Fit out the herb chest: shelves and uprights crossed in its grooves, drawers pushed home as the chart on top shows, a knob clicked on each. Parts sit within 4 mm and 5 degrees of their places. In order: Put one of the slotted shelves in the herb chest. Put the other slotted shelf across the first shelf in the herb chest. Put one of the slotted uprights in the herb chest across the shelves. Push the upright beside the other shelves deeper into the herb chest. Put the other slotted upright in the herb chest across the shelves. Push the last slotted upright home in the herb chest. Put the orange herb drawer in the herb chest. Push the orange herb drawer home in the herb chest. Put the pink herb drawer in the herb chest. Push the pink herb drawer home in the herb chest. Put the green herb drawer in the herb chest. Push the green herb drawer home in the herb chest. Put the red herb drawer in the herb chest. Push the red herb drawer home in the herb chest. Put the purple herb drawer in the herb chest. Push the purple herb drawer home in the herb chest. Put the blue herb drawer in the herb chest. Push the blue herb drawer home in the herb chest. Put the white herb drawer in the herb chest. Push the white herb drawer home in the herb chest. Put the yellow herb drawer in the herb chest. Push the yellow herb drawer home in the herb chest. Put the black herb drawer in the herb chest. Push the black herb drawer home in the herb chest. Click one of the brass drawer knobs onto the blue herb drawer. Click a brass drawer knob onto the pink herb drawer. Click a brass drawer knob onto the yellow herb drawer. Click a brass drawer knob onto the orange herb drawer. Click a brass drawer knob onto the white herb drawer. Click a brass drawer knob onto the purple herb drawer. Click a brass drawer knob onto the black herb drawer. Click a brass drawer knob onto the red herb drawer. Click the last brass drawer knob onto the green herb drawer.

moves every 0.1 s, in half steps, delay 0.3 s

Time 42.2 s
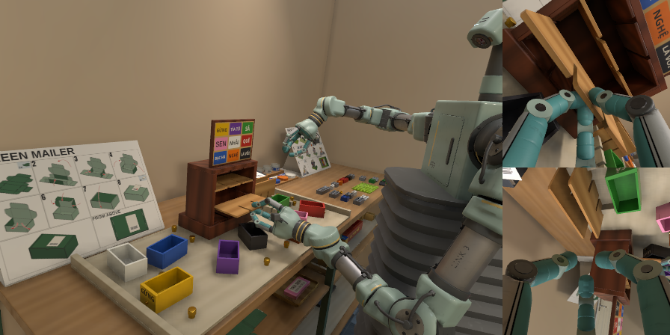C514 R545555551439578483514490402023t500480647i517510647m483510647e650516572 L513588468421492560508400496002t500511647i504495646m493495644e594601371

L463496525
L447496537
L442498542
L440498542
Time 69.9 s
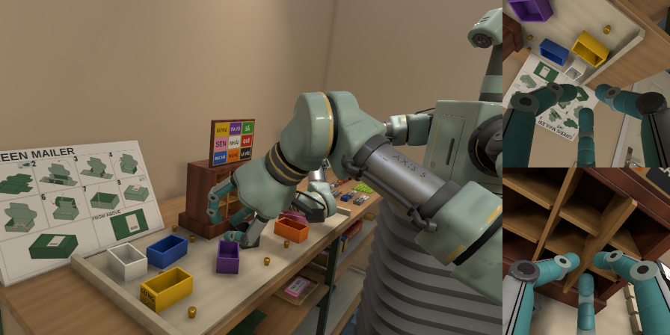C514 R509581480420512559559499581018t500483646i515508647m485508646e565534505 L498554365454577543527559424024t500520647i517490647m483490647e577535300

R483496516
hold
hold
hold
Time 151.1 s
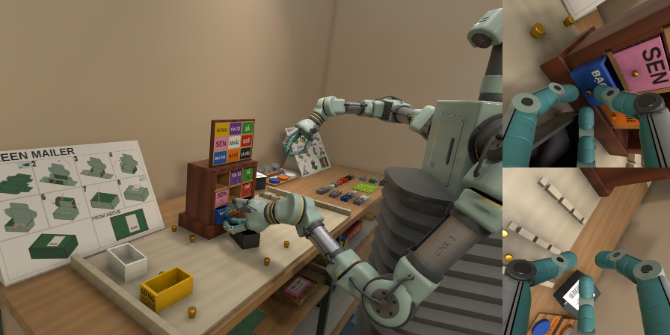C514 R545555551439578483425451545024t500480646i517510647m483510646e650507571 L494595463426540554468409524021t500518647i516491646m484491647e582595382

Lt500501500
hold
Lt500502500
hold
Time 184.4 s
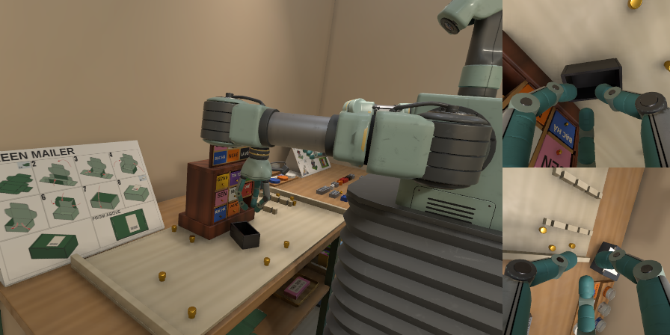C514 R566555548437577507448451570024t500480646i517510647m483510646e672506528 L512585465498600501577502436024t500520647i517490647m482490647e493516396

hold
hold
hold
L501516497500500500500e503524503
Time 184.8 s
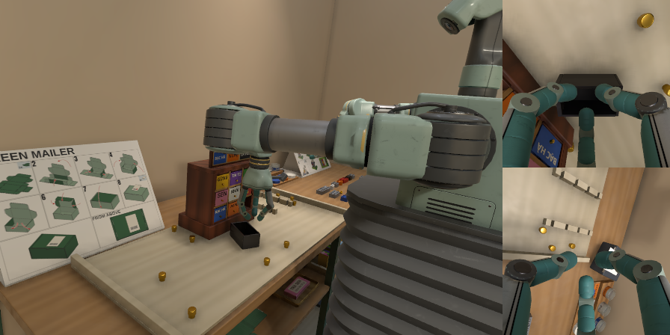C514 R566555548437577507448451570024t500480646i517510647m483510646e672506528 L513591465500600500583500445024t500520647i517490647m482490647e494520398

L499534498
L498546496
L501542497t500495500i496503500m504502500
L501538497i495503500m505502500
L501532497t500494500i495503500m505502500
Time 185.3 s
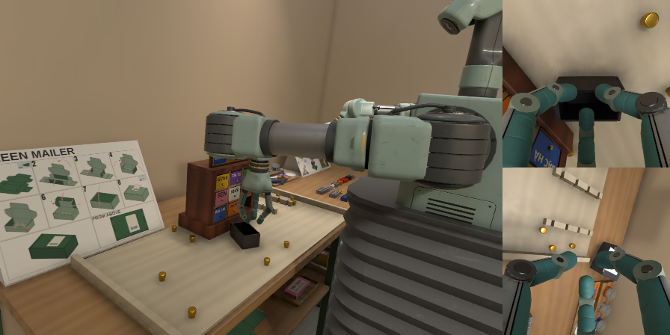C514 R566555548437577507448451570024t500480646i517510647m483510646e672507528 L513595465500600500583500445024t500520647i517490647m482490647e494523398

L501520497t500494500i494503500m505503500
Lt500494500i495503500m505503500
L501500497t500494500i494503500m505503500
Lt500494499i494504499m501501499
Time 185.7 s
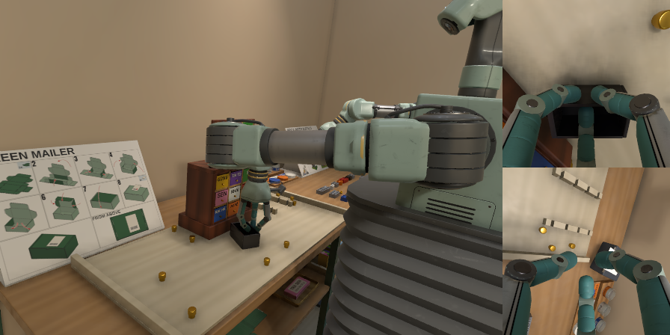C514 R566555548437577507448451570024t500480646i517510647m483510646e672507528 L513602465500600500583500445013t500514647i513493647m487492647e495528398

Lt500497499i497502498m503502498
Lt500491495i488507492m514508492
Lt500483489i479512483m524514483
Lt500478485i473515477m530518476
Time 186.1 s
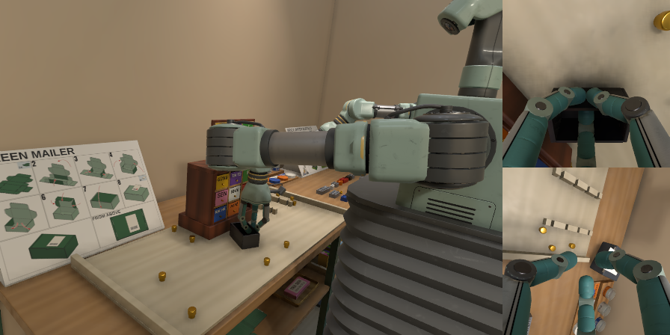C514 R566555548437577507448451570024t500480646i517510647m483510646e672507528 L513602465500600500583500445004t500508647i508496648m489493648e495529398

hold
Lm528517477
L500484496
L500460496
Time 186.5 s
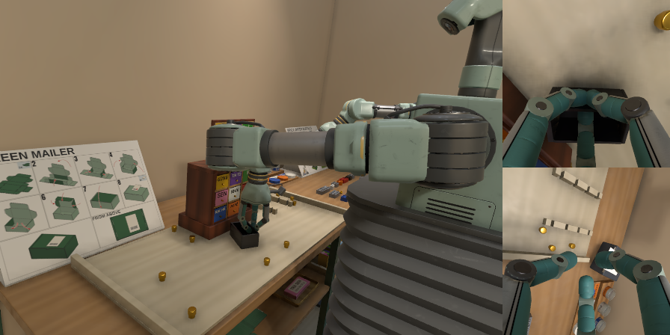C514 R566555548437577507448451570024t500480646i517510647m483510646e672507528 L513603465500600500583500445000t500506646i506498645m491494646e495529398

L497446488
L493448475
L481466443
L464486406
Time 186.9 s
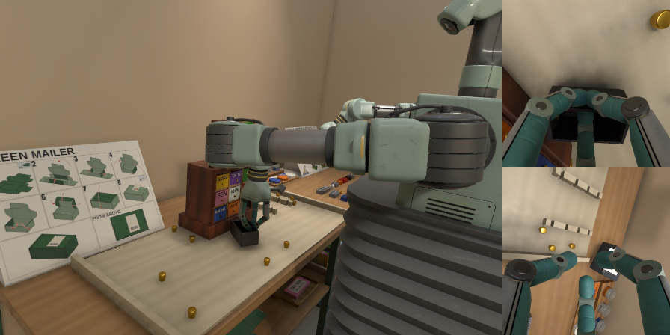C514 R566555548437578507448451570024t500480646i517510647m483510646e672507528 L513599465500600500583500444000t500506646i506498645m491494646e495527398

L455500382
L454506378e464508387
L465512397e475518401
L477520429e487524433
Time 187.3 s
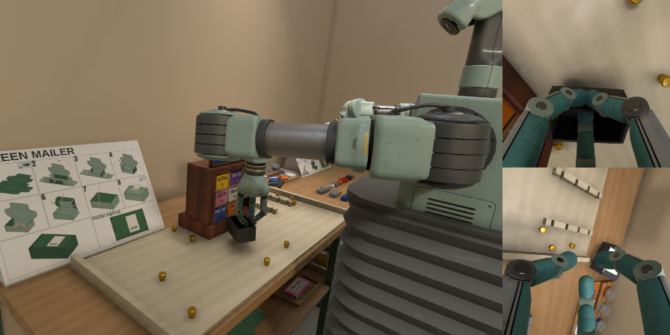C514 R566555548437577507448451570024t500480646i517510647m483510646e672507528 L509594455500600500583500445000t500506646i506498645m491494646e490522390

L489522461e495520465
hold
hold
hold
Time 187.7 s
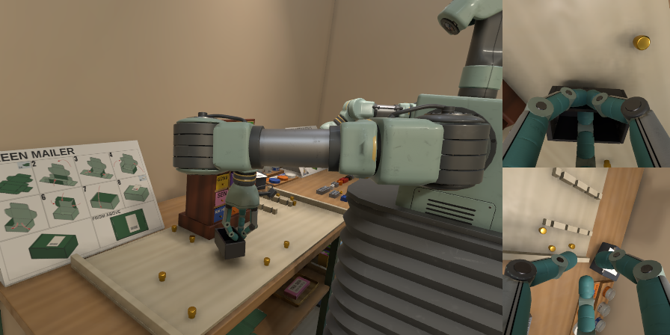C514 R566555548437577508448451570024t500480646i517510647m483510646e672507528 L503597439500600500583500445000t500506646i506498645m491494646e485524373

R500496496
L500498496
hold
L503508497500494504500
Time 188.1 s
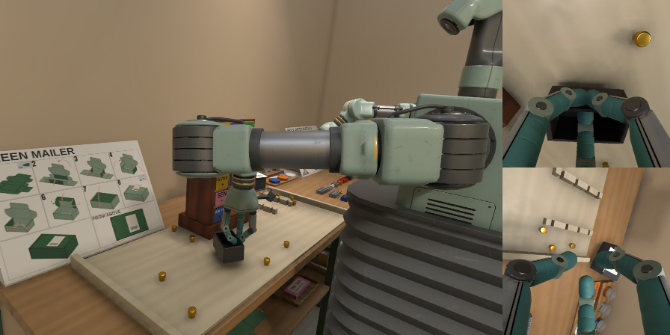C514 R566555548437577507448451570024t500480646i517510647m483510646e672507528 L503598438500600500583500445000t500506646i506498645m491494646e485525371

L505516496501490506500
L506522495501490506500
L504520494t500484490i479511485m522514484
L501512497t500494497i492504496m508505496
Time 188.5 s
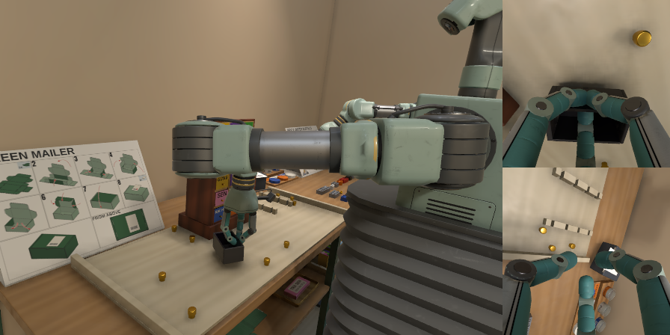C514 R566555548437577507448451570024t500480646i517510647m483510646e672507528 L503599438499600500584501446000t500506646i506498645m491494646e485525371

Lt500501500i501500500m499500500
Lt500502500i502499500m498499500
Lt500503499i503498499m498499499
Lt500503499i503498499m497498499
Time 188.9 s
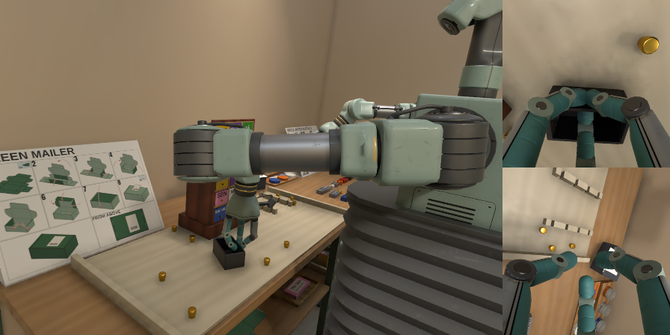C514 R566555548437577507448451570024t500480646i517510647m483510646e672507528 L503603437497600500586503449001t500507646i506498646m491493647e485528371

Lt500510500i508494500m492496499
L500498496t500509501i508494501m493497500
Lm497499500
hold
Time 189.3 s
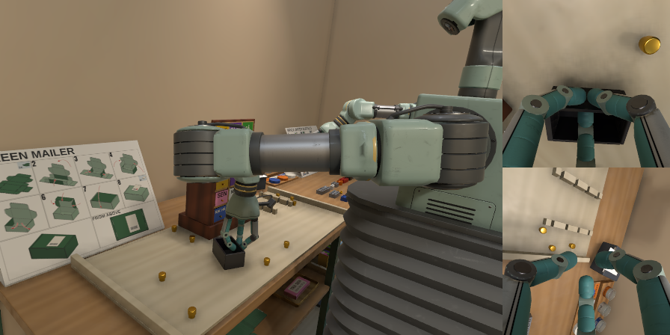C514 R566555548437577507448451570024t500480646i517510647m483510646e672507528 L503603438497600500586503449009t500511645i510496645m487492646e485528372

Lt500501500
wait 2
L501470497
L497444499500504500500
L491430504500514500500
